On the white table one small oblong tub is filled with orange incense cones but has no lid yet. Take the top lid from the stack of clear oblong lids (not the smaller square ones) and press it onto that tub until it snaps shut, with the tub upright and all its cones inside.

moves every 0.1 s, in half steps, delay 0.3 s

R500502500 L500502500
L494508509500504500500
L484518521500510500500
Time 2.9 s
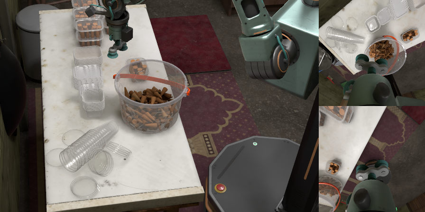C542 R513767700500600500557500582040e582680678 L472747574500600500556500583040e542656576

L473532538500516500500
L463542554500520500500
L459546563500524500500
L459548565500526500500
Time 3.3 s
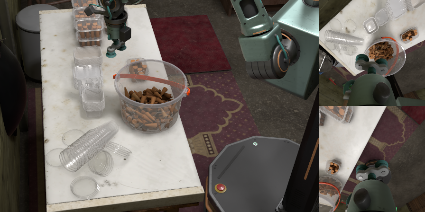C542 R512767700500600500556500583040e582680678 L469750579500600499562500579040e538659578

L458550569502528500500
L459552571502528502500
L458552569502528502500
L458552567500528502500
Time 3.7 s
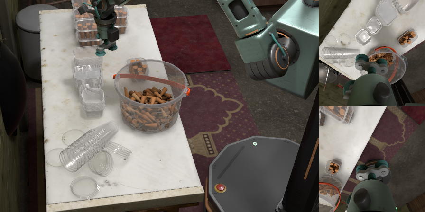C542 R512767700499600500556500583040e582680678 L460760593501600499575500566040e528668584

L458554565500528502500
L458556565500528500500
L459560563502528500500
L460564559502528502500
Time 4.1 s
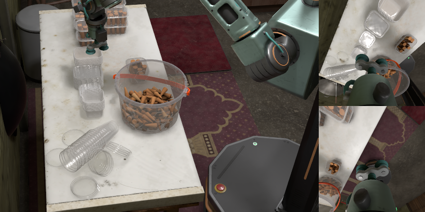C542 R512767700499600500556500583040e582680678 L450771607500600499588500548040e518681590

L467564549502526502500
L475562537500522502500
L483552526500516502500
L490542514500512502500
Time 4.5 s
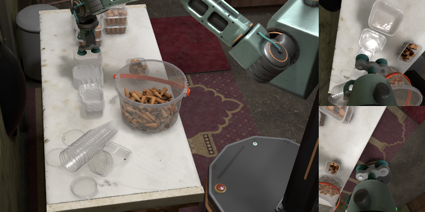C542 R512767700499600500556500583040e582680678 L442784620501600500596499529040e509699594

L497528505502508502500
L498516502502504500500
L500508500500502500500
hold
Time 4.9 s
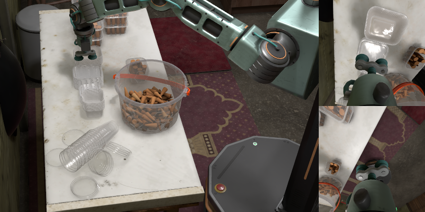C542 R512767700500600500556500583040e582680678 L440793624500600499598500520040e506707595

hold
L502518498
L505536495500502500500
L505550495
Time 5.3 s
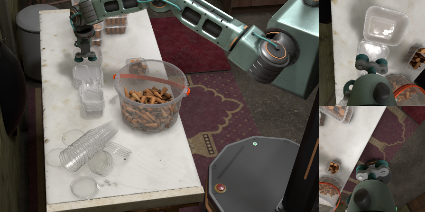C542 R512767700500600500556500583040e582680678 L440794624500600500598500519040e506708595

L504554497
L502546498
L500534498
L500524500
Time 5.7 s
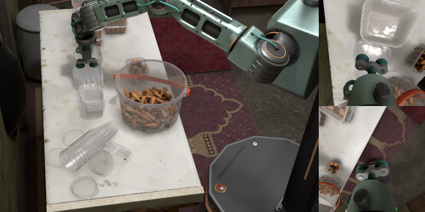C542 R512767700500600500556500583040e582680678 L441802623500600500598500518040e505711596

L500520500500500500460
L500514500
L500510500
hold
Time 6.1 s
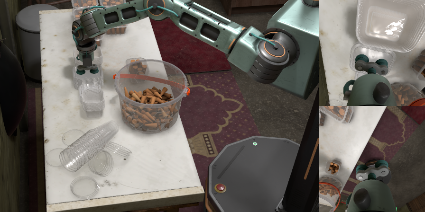C542 R512767700500600500556500583040e582680678 L441808623500600500598500518040e504717597

hold
L500496500
L500482500
L498460500
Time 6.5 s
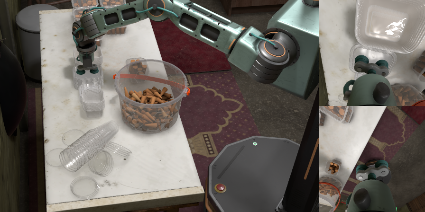C542 R513767700499600500556500583040e582680678 L441809623500600500598500518000e504717597

L502446500500498500500
L513450502500482500500
L526462507500464500500
L543474512500450498500
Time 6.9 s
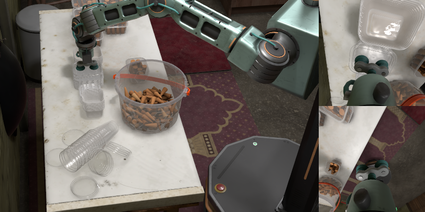C542 R512767700500600500556500583040e582680678 L441801623500600500598500518000e506711597

L556482516500442498500
L563488519500438500500
L565492520500436498500
L565496518500438498500
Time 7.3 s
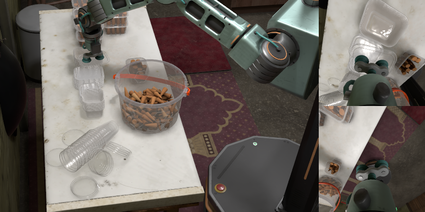C542 R512767700500600500556500583040e582680678 L448795625500600500589500546000e510703598

L565500518500438498500
L565502518500438500500
L563504519500438500500
L565508518500436498500e525474503
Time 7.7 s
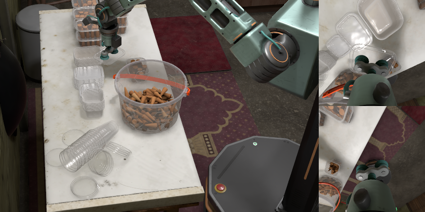C542 R512767700500600500556500583040e582680678 L462793629500600500558500581000e517692600

L563512519500438498500
L556518516500442500500
L547522513502448500500
L532524508502462498500
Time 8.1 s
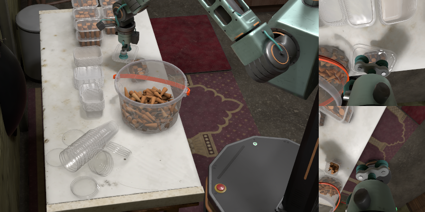C542 R512767700500600500556500583040e582680678 L478794634500600500509500600000e524685602

L515522505500474498500
L505520503500486500500
L500516500
L500512498
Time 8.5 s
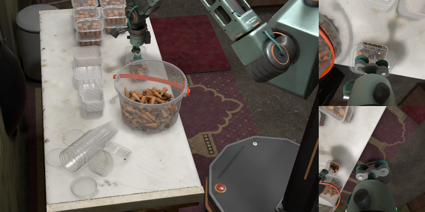C542 R513767700500600500556500583040e582680678 L485798636500600500481500598000e524684602

hold
hold
hold
hold
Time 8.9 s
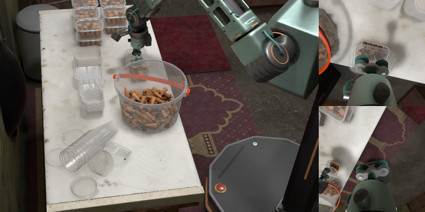C542 R512767700500600500556500583040e582680678 L485800636500600500477500597000e523686602

L498504500
hold
hold
L500504498
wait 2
L500522498500502498500
L501540496
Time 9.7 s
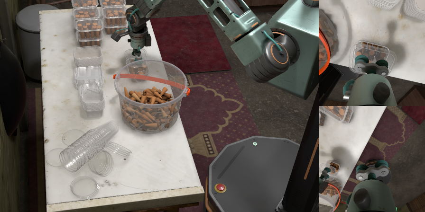C542 R512767700500600500556500583040e582680678 L485801636500600500477500597000e523687602

L501540496502502500500
L500528498
L500516500500500500500
L500508500
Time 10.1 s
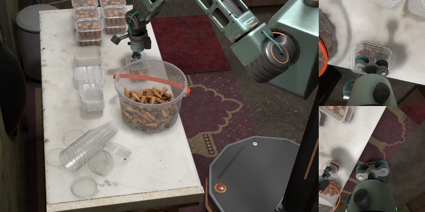C542 R512767700500600500556500583040e582680678 L486806635501600500478500598000e521690603

hold
L500504500
hold
hold
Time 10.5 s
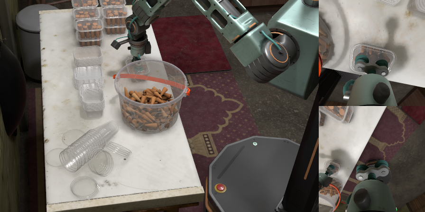C542 R512767700499600500556500583040e582680678 L486808635500600500478500598000e520692604

L500504500
L500506500500500500530
L500508500
hold
L498506500
L498508500
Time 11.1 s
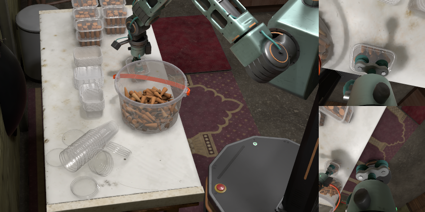C542 R512767700500600500556500583040e582680678 L486809635500600500478500598000e520692604

hold
hold
hold
L500510498
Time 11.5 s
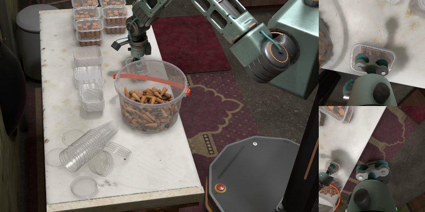C542 R513767700499600500556500583040e582680678 L486810635500600500478500598040e520693604

L500516500
L500522500
L500524500
L500528498
L500532498
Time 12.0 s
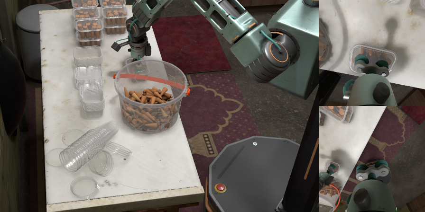C542 R513767700499600500556500583040e582680678 L486811635500600500478500598040e519694605

L500534498
hold
L500524498
L500514498
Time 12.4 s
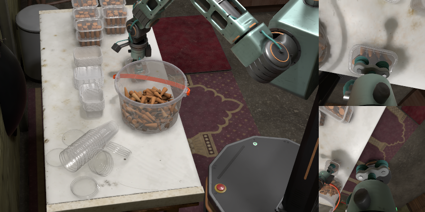C542 R513767700499600500556500583040e582680678 L486812635499600501478499598040e519695605

L500506498
L500498498500500498460
hold
L500502500
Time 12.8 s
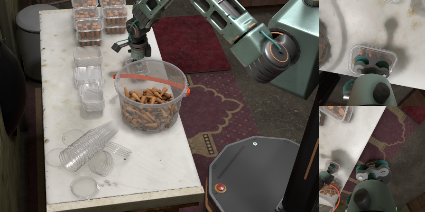C542 R513767700499600500556500583040e582680678 L486811635500600500478500598040e519694605

hold
hold
hold
L498504500
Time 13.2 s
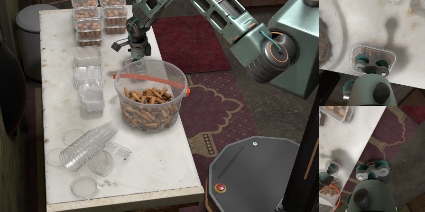C542 R512767700499600500556500583040e582680678 L486810635500600500478500598000e520694604

L498502498
L498498498
L500496500
hold
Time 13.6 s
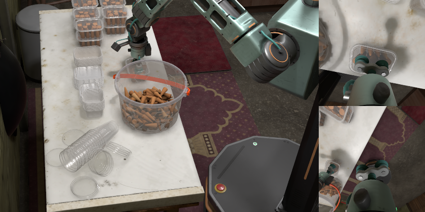C542 R512767700499600500556500583040e582680678 L486810635500600500478500598000e520694604

L500500500
hold
hold
L500506500
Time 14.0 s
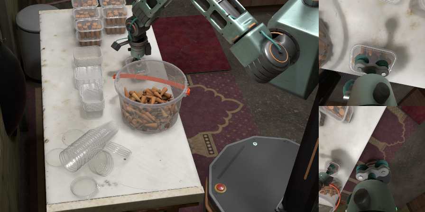C542 R512767700500600500556500583040e582680678 L486810635501600500478500598000e520693604

L500510500500500500530
hold
hold
hold
hold
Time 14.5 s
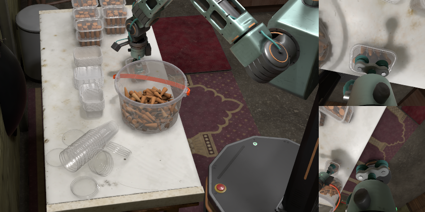C542 R512767700499600500556500583040e582680678 L486810635501600500478500598000e520693604

L500504498
L500498498
L500482498
L500464500
L500440500
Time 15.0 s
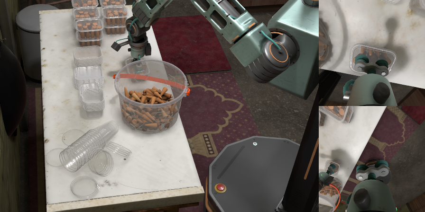C542 R512767700500600500556500583040e582680678 L486810635500600500478500598040e520693604

L500422498
L500422498
L500436500
L498466500
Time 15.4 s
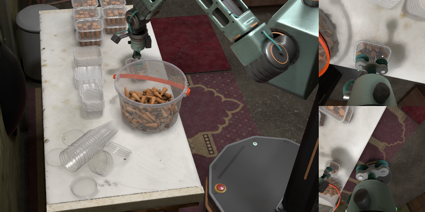C542 R512767700500600500556500583040e582680678 L486800635500600500478500598040e522687602

L498492500
hold
hold
hold
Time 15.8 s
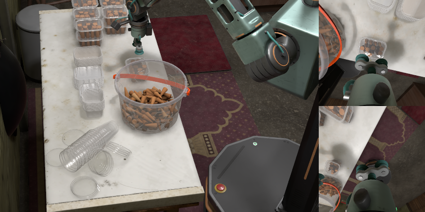C542 R512767700500600500556500583040e582680678 L486788635500600500478500598040e527678598

hold
hold
hold
hold
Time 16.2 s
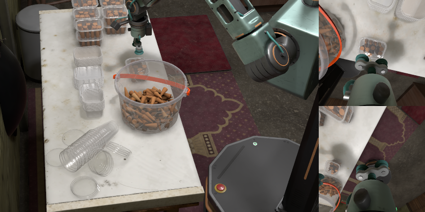C542 R512767700500600500556500583040e582680678 L486788635501600500478500598040e527679598

hold
hold
hold
hold
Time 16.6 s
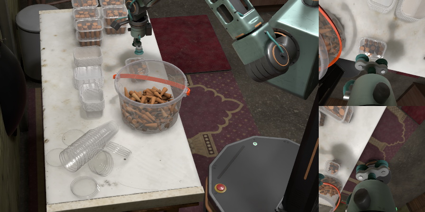C542 R512767700500600500556500583040e582680678 L486788635501600500478500598040e527679598

done
